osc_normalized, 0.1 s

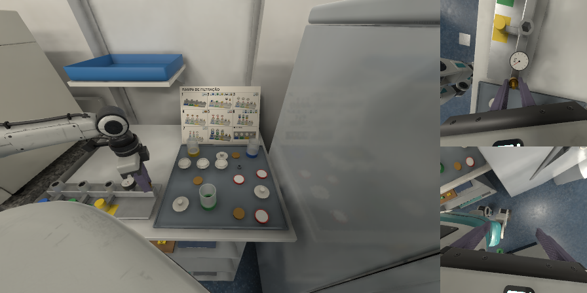R 161 -243 1179, 0 0 -100, 0 -100 0, 128. L 273 431 934, 0 0 -100, 62 78 0, 25. Base. Head 31 40. Camera 143 45 1376, 65 40 -64, 52 -85 0

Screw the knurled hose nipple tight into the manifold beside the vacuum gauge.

[0.000, 0.000, 0.000, 0.000, 0.000, 0.000, -1.00, -0.002, 0.001, -0.001, 0.001, -0.001, -0.082, 1.00, 0.000, 0.000, 0.000, 0.000, 0.000]
